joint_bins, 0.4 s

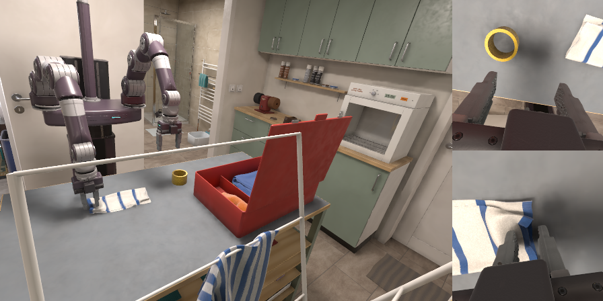R joints -8 61 19 74 3 25 5, 508 -123 861, 0 3 -100, 0 -100 -3, 30. L joints 4 30 17 96 0 37 -4, 468 213 1040, -1 0 -100, 1 -100 0, 80. Torso joints 819. Base. Camera 1373 -227 1462, -70 61 -38, 61 78 13

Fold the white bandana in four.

130 126 127 129 127 130 127 121 128 128 128 128 128 128 128 218 128 128 128 128
